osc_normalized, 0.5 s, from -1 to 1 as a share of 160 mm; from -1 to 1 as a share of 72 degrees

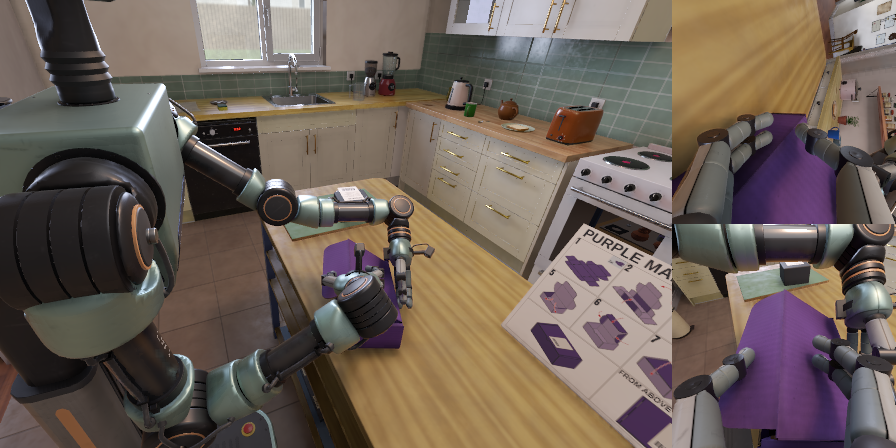R 438 -32 1003, 26 83 -48, 96 -29 1, 63, tips 0 -41 146, 12 39 147, -12 39 146. L 556 -76 932, -30 -79 -53, -42 -39 82, 24, tips 0 21 146, 12 -20 147, -12 -20 147. Base. Camera 205 -537 1473, 30 80 -52, 94 -34 3

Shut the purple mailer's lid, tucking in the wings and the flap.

[0.013, -0.019, -0.019, -0.044, -0.111, 0.052, 1.00, 0.000, 0.237, -0.077, 0.000, -0.190, -0.046, 0.000, -0.188, -0.047, 0.000, 0.000, 0.000, 0.000, 0.000, 0.000, 0.62, 0.000, 0.000, 0.000, 0.000, 0.000, 0.000, 0.000, 0.000, 0.000, 0.000, 0.000, 0.000]
